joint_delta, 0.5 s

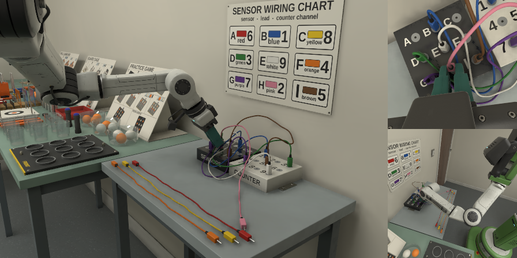R joints -73 59 87 92 -55 -61 -8, 882 145 80, 53 -10 -84, -18 -98 0, 11. Torso joints 483. Base. Camera 289 -680 418, 50 82 -28, 85 -52 0

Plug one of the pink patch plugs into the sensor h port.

R499492505495506507504489
